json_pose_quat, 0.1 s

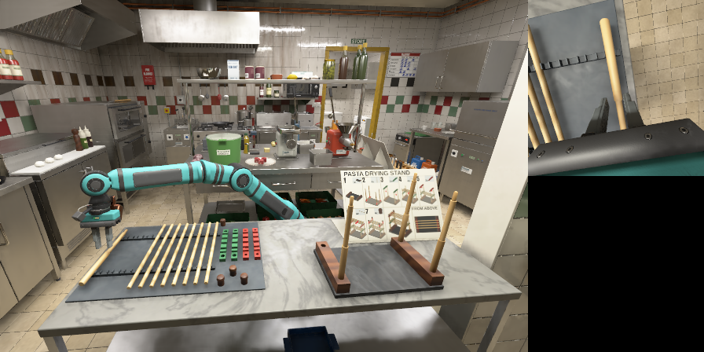R 253 -969 68, 18 -6 -98, -29 -96 0, 27. Base. Camera 1146 -753 589, -85 40 -34, 42 91 0
{"arm": {"position": [0.253, -0.969, 0.068], "rotation": [0.017, 0.984, -0.148, 0.095], "gripper": 0.027}, "base": [0.000, 0.000, 0.000]}

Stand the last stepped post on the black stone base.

{"arm": {"position": [0.253, -0.973, 0.067], "rotation": [0.014, 0.981, -0.173, 0.088]}}
